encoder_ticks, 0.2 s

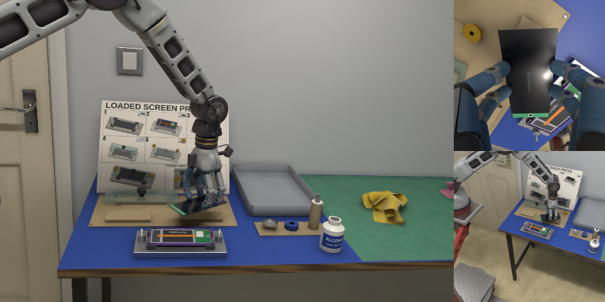R joints 66 52 88 1 40 82, 502 -572 79, 0 0 -100, -85 -53 -1, 49, tips 18 -31 147, 18 34 147, -18 34 147, -18 -34 147. Torso joints 487. Base. Camera -488 -453 540, 94 -17 -31, -15 -99 8
2795,2642,3053,2054,2499,2981,49,18,-31,147,18,34,147,-18,34,147,-18,-34,147,487,0,0,2048

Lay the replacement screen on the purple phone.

2806,2627,3088,2053,2480,2755,34,18,-24,145,18,23,145,-18,22,145,-18,-22,145,487,0,0,2048
